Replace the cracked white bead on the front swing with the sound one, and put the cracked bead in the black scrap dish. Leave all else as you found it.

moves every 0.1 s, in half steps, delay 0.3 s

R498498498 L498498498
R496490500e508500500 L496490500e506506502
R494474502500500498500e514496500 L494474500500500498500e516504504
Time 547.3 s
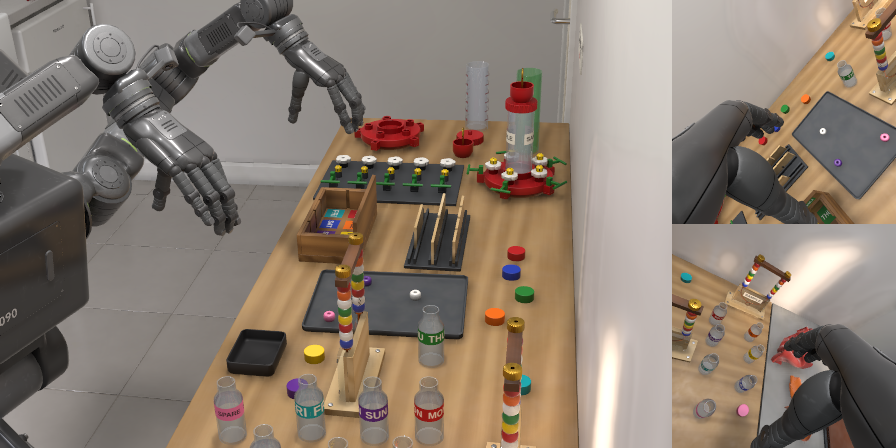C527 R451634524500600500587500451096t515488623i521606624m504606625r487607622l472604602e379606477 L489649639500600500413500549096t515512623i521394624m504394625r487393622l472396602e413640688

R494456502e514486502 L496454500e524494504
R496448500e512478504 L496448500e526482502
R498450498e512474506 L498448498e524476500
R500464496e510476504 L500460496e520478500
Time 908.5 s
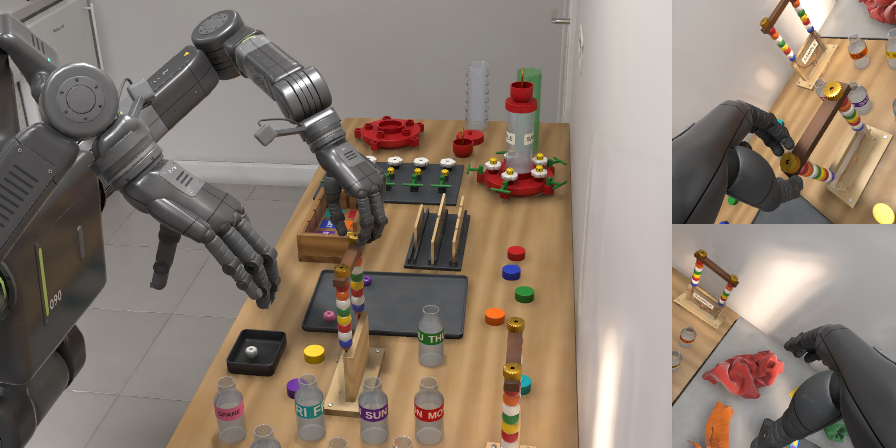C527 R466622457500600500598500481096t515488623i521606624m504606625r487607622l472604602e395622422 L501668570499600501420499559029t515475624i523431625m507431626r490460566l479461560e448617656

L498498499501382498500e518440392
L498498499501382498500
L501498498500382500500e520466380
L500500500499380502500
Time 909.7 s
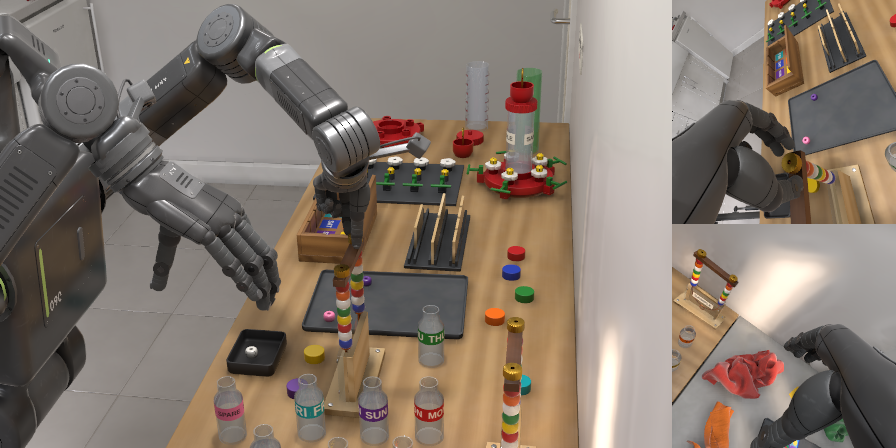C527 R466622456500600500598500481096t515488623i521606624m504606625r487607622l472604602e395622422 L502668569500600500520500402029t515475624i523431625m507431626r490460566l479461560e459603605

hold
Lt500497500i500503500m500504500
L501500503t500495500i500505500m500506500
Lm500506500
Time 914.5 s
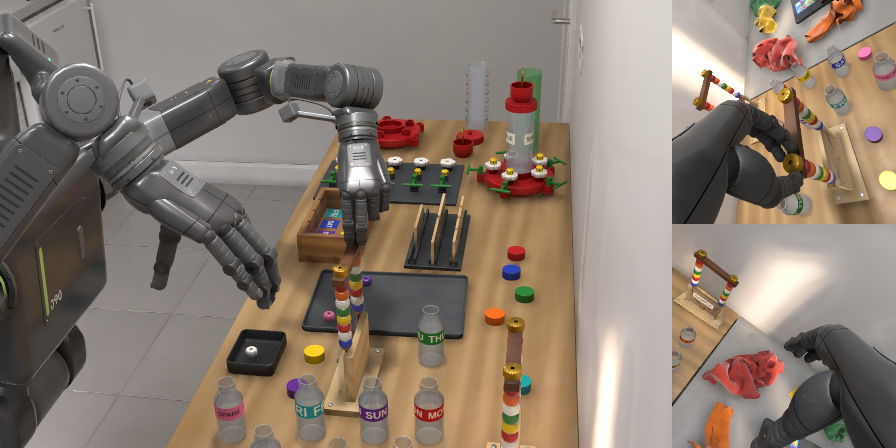C527 R467622457500600500598500481096t515488623i521606624m504606625r487607622l472604602e395622422 L502668570500600500493500600021t517472624i524435626m506438626r490457556l478459551e457634654

L497490501t499500500r500500502l501501504
L497470501r500500502l501501504
L497456501r500500502l500499503
L498456499r500500502l500500501
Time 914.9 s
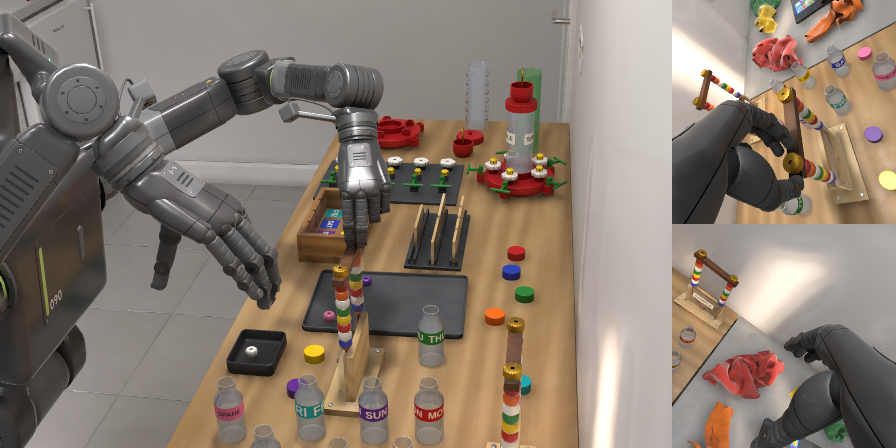C527 R467622457500600500598500481096t515488623i521606624m504606625r487607622l472604602e395622422 L502668570500600500493500600030t516476624i524431626m506431626r490459561l478461556e457634654

L497468501r500500502l500500501
L497482501
L499494502r500500501
Lr500501501
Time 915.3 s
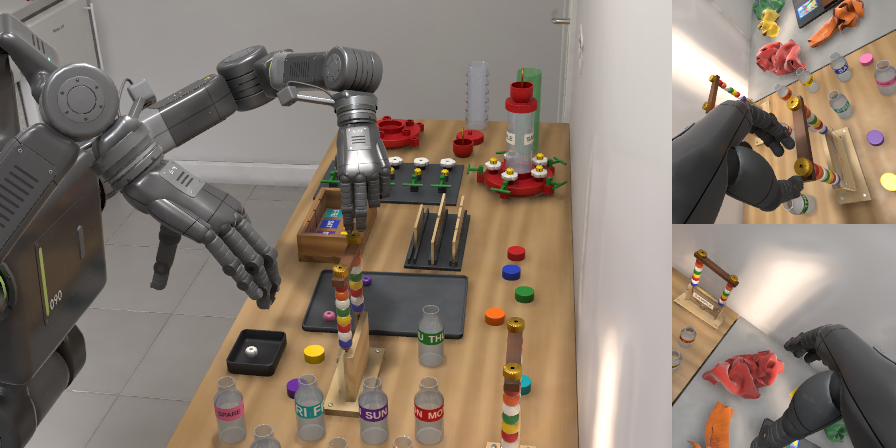C527 R466622457500600500598500481096t515488623i521606624m504606625r487607622l472604602e395622422 L502661570500600500493500600030t515476624i524431626m506431626r490459564l478461559e457632653

hold
L497496503t500501500i500499500m500499500
L494488517500486500500t500507500i500493500m500493500
L490478537500466500500t500513500i500488500m500488500
L485466560500444500500t500517500i500484500m500484500e447482554
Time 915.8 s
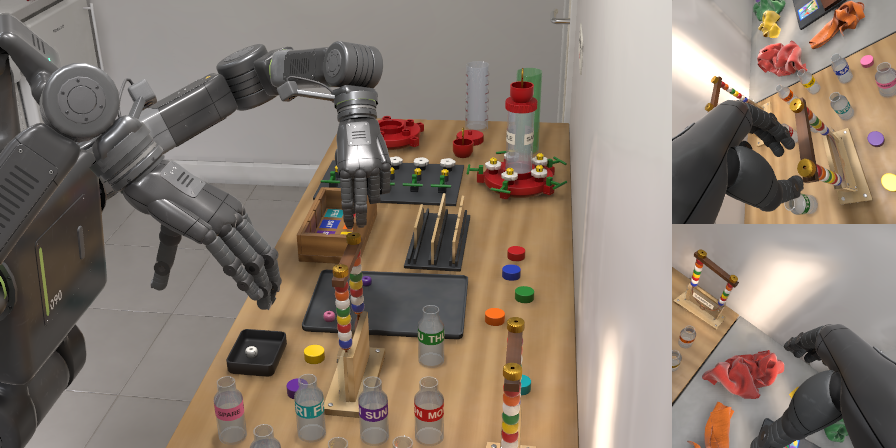C527 R467622456500600500598500480096t515488623i521606624m504606625r487607622l472604602e395622422 L502660570500600500493500600030t515476624i524431626m506431626r490460566l478461560e458632652

L481458578500430500500t500518500i500483500m500483500e433482562
L480454580500426500500t500518500i500482500m500482500e433486558
L482458574500430500500t500517499i500483499m500482499
L485466558500444500500t500513498i500488498m500486499
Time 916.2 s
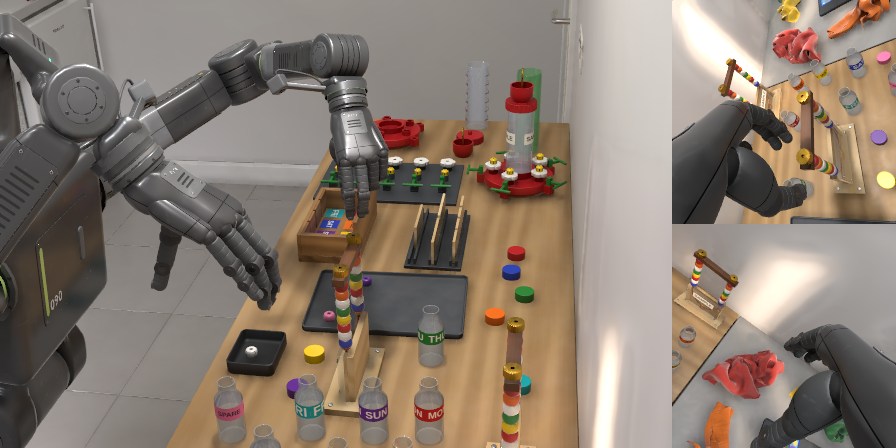C527 R467622456500600500598500480096t515488623i521606624m504606625r487607622l472604602e395622422 L500656576500600500472499596053t515487625i524419626m506419626r490460566l478461560e451630659

L491478539500462500500i500493498
L496488518502480501500i500498499
L498494506
Lt500501500
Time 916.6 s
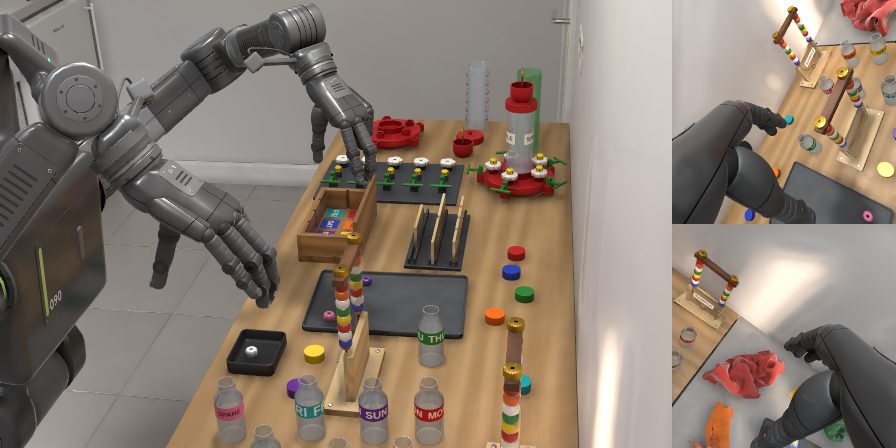C527 R466622457500600500598500481096t515488623i521606624m504606625r487607622l472604602e395622422 L497648591500600500431500572096t515509624i524396625m506397625r490460566l478461560e440628669

hold
hold
hold
hold
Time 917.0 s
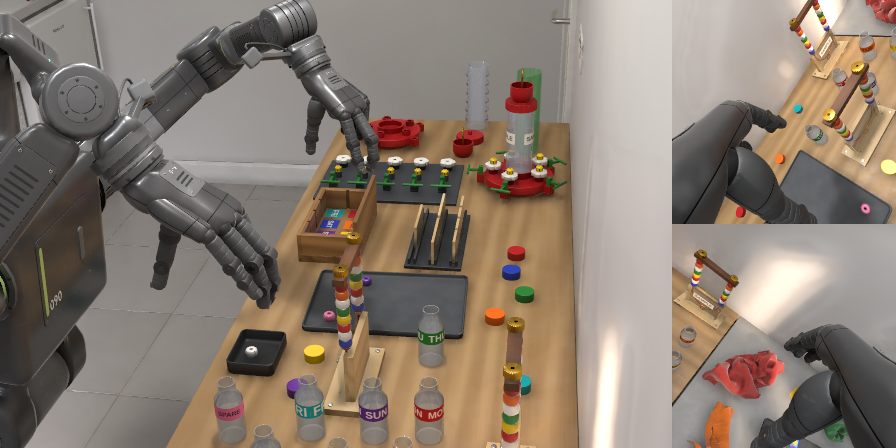C527 R467622457500600500598500481096t515488623i521606624m504606625r487607622l472604602e395622422 L496647594500600500425499566096t515512623i524398626m506394625r490460566l478461560e438628669

hold
L499498497
hold
L498498499
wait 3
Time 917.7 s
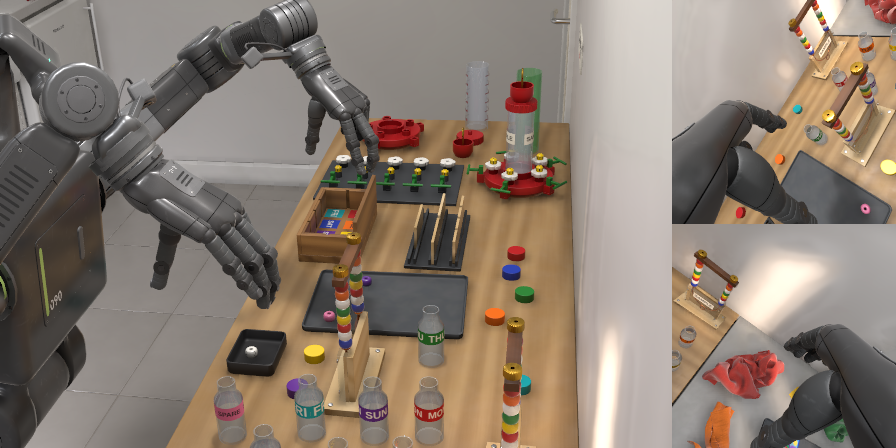C527 R466622457500600500598500481096t515488623i521606624m504606625r487607622l472604602e395622422 L496647593500600501425499566096t515512623i524398626m506394625r490460566l478461560e439628669

hold
hold
hold
hold
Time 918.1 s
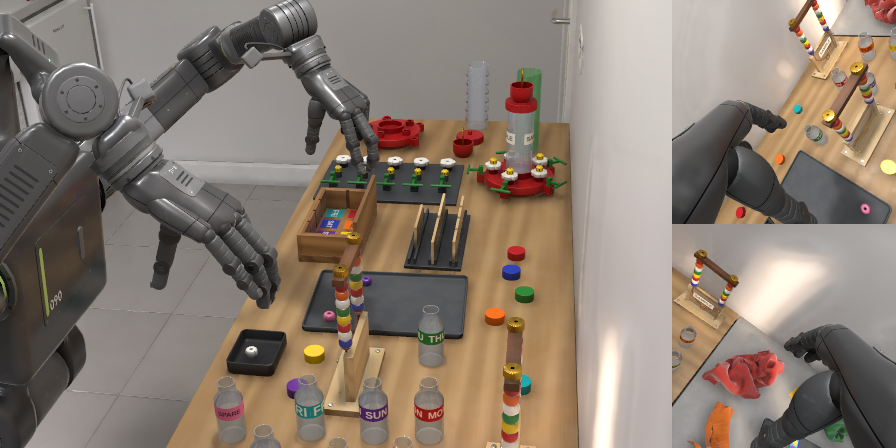C527 R466622457500600500598500481096t515488623i521606624m504606625r487607622l472604602e395622422 L496647593500600500425499566096t515512623i524398626m506394625r490460566l478461560e438628669

hold
hold
hold
hold
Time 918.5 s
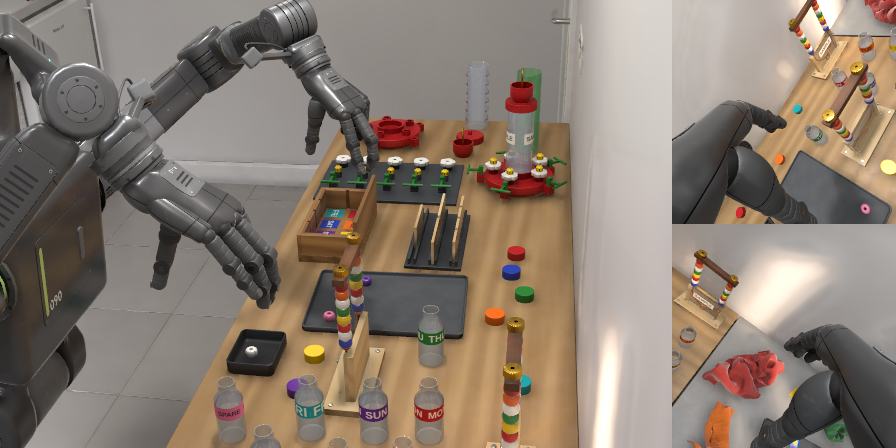C527 R466622457500600500598500481096t515488623i521606624m504606625r487607622l472604602e395622422 L496647593500600500425499566096t515512623i524398626m506394625r490460566l478461560e438628669

done
